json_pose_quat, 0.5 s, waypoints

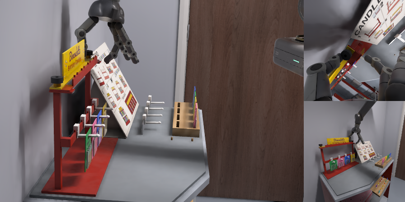R 691 -219 303, 24 7 -97, -93 -28 -25, 62, tips 0 -44 176, 30 125 157, 0 41 178, -30 124 157. Base. Camera 776 1270 564, -17 -95 -27, -98 17 4
{"arm": {"position": [0.691, -0.219, 0.303], "rotation": [0.102, -0.797, 0.591, -0.077], "gripper": 0.062, "thumb": [0.000, -0.044, 0.176], "index": [0.030, 0.125, 0.157], "middle": [0.000, 0.041, 0.178], "ring": [-0.030, 0.124, 0.157]}, "base": [0.000, 0.000, 0.000]}

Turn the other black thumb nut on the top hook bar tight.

{"arm": {"position": [0.702, -0.229, 0.303], "rotation": [0.106, -0.793, 0.595, -0.076], "gripper": 0.061, "thumb": [0.000, -0.043, 0.176]}, "base": [0.000, 0.000, -0.001]}
